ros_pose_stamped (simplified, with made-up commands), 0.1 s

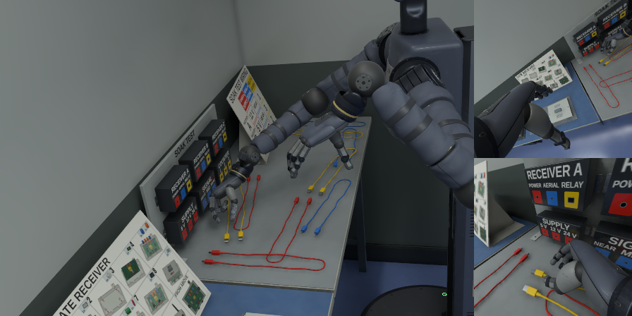R 645 106 51, -11 66 -74, 99 16 0, 14, tips 15 26 124, 15 67 125, 7 43 75, -10 40 66, -21 39 60. L 316 462 393, 0 0 -100, -100 0 0, 96, tips 15 12 123, 21 -106 124, 4 -106 125, -13 -107 122, -28 -104 102. Base. Camera 274 1544 953, 18 -88 -43, -98 -13 -15
right_pose: {position: {x: 0.6447, y: 0.1059, z: 0.0512}, orientation: {x: -0.604, y: -0.711, z: -0.234, w: 0.273}}
right_gripper: {position: 0.0141}
right_thumb: {thumb_x: 0.0148, thumb_y: 0.0260, thumb_z: 0.1242}
right_index: {index_x: 0.0150, index_y: 0.0669, index_z: 0.1252}
right_middle: {middle_x: 0.0065, middle_y: 0.0433, middle_z: 0.0748}
right_ring: {ring_x: -0.0099, ring_y: 0.0400, ring_z: 0.0661}
right_little: {little_x: -0.0214, little_y: 0.0392, little_z: 0.0596}
left_pose: {position: {x: 0.3156, y: 0.4622, z: 0.3933}, orientation: {x: 0.707, y: -0.707, z: 0.000, w: 0.000}}
left_gripper: {position: 0.0960}
left_thumb: {thumb_x: 0.0150, thumb_y: 0.0120, thumb_z: 0.1231}
left_index: {index_x: 0.0211, index_y: -0.1056, index_z: 0.1242}
left_middle: {middle_x: 0.0040, middle_y: -0.1062, middle_z: 0.1253}
left_ring: {ring_x: -0.0126, ring_y: -0.1069, ring_z: 0.1215}
left_little: {little_x: -0.0282, little_y: -0.1044, little_z: 0.1022}
base: {forward: 0.0000, left: 0.0000, turn_left: 0.000}

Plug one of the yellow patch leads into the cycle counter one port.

right_pose: {position: {x: 0.6468, y: 0.1050, z: 0.0480}, orientation: {x: -0.605, y: -0.711, z: -0.235, w: 0.271}}
right_gripper: {position: 0.0138}
right_thumb: {thumb_x: 0.0144, thumb_y: 0.0261, thumb_z: 0.1242}
right_index: {index_x: 0.0147, index_y: 0.0673, index_z: 0.1250}
right_middle: {middle_x: 0.0065, middle_y: 0.0432, middle_z: 0.0748}
right_ring: {ring_x: -0.0103, ring_y: 0.0401, ring_z: 0.0666}
right_little: {little_x: -0.0211, little_y: 0.0392, little_z: 0.0603}
left_pose: {position: {x: 0.3155, y: 0.4619, z: 0.3935}, orientation: {x: 0.707, y: -0.707, z: 0.000, w: 0.000}}
